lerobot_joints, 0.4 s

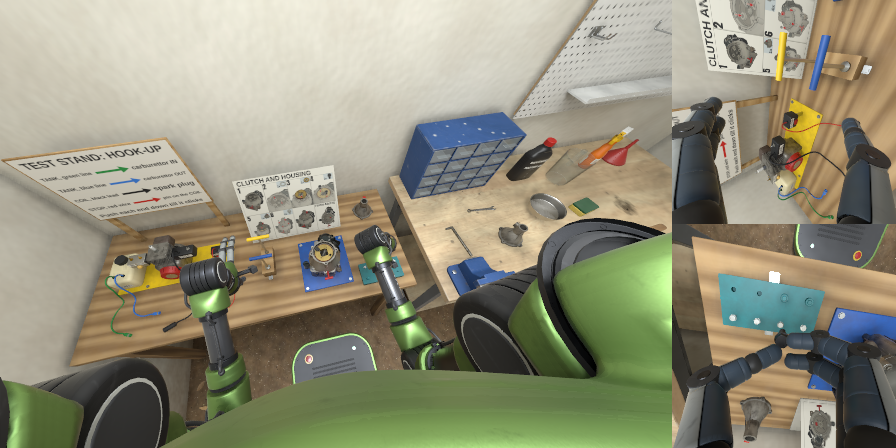R joints -8 -11 112 -40 -93 -102, 405 -249 943, 1 0 -100, -26 97 0, 3, tips 0 -11 129, 12 11 131, -12 7 130. L joints 4 -18 136 0 -109 0, 447 247 1077, 76 5 -64, -64 -4 -76, 126, tips 0 75 145, 12 -74 147, -12 -74 147. Torso joints 772. Base. Head -12 58. Camera 99 -14 1764, 52 -11 -85, -21 -98 0
{"right_j1.pos": -7.7, "right_j2.pos": -11.4, "right_j3.pos": 112.3, "right_j4.pos": -39.8, "right_j5.pos": -93.2, "right_j6.pos": -102.4, "right_grip.pos": 2, "right_thumb_x.pos": 0.0, "right_thumb_y.pos": -10.6, "right_thumb_z.pos": 129.2, "right_index_x.pos": 11.5, "right_index_y.pos": 11.1, "right_index_z.pos": 130.9, "right_middle_x.pos": -11.5, "right_middle_y.pos": 7.0, "right_middle_z.pos": 129.8, "left_j1.pos": 4.2, "left_j2.pos": -17.7, "left_j3.pos": 136.1, "left_j4.pos": 0.1, "left_j5.pos": -108.5, "left_j6.pos": -0.2, "left_grip.pos": 100, "left_thumb_x.pos": 0.0, "left_thumb_y.pos": 75.2, "left_thumb_z.pos": 145.4, "left_index_x.pos": 11.5, "left_index_y.pos": -74.1, "left_index_z.pos": 146.5, "left_middle_x.pos": -11.5, "left_middle_y.pos": -74.1, "left_middle_z.pos": 146.5, "t1.pos": 772.2, "forward.pos": 0.0, "left.pos": 0.0, "turn_left.pos": 0.0, "pan.pos": -11.9, "tilt.pos": 58.1}

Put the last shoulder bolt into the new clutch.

{"right_j1.pos": -21.8, "right_j2.pos": -5.2, "right_j3.pos": 116.0, "right_j4.pos": -39.8, "right_j5.pos": -100.2, "right_j6.pos": -109.8, "right_grip.pos": 0, "right_thumb_x.pos": 0.0, "right_thumb_y.pos": -8.6, "right_thumb_z.pos": 128.1, "right_index_x.pos": 11.5, "right_index_y.pos": 8.9, "right_index_z.pos": 129.8, "right_middle_x.pos": -11.5, "right_middle_y.pos": 7.0, "right_middle_z.pos": 129.7, "left_j1.pos": 4.3, "left_j2.pos": -17.7, "left_j3.pos": 136.1, "left_j4.pos": 0.1, "left_j5.pos": -108.5, "left_j6.pos": -0.3, "left_grip.pos": 100, "left_thumb_x.pos": 0.0, "left_thumb_y.pos": 75.2, "left_thumb_z.pos": 145.4, "left_index_x.pos": 11.5, "left_index_y.pos": -74.1, "left_index_z.pos": 146.5, "left_middle_x.pos": -11.5, "left_middle_y.pos": -74.1, "left_middle_z.pos": 146.5, "t1.pos": 772.2, "forward.pos": 0.0, "left.pos": 0.0, "turn_left.pos": 0.0, "pan.pos": -11.9, "tilt.pos": 58.1}
